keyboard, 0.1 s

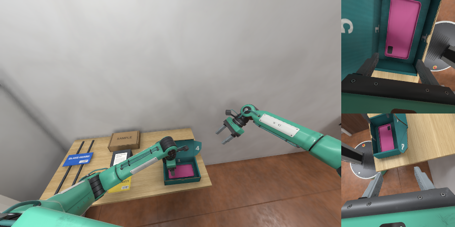R 299 555 454, -56 82 -13, -9 9 99, 72. L 8 692 347, 9 100 2, 10 1 -100, 86. Base. Head 10 39. Camera 796, 0 63 77, 100 0 0

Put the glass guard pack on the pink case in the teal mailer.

L> a26 r1 s2 z3
